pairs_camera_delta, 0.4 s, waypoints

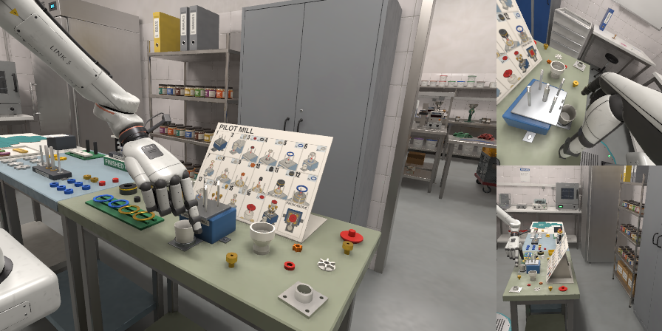R -173 119 680, 8 93 36, 73 19 -65, 99, tips 22 -16 175, 22 148 176, 9 62 107, -14 57 94, -30 55 84. Base. Camera 371, 5 -97 -25

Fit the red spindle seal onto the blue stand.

position x=+13 y=-15 z=-7 rotation rx=-0.1 ry=-4.6 rz=-1.2 grip=-23 thumb thumb_x=+0 thumb_y=+18 thumb_z=+2 index index_x=+0 index_y=-12 index_z=+2 middle middle_x=+0 middle_y=+0 middle_z=+0 ring ring_x=+0 ring_y=+0 ring_z=+0 little little_x=+1 little_y=-1 little_z=-1 | base forward=+0 left=+0 turn_left=+0.0
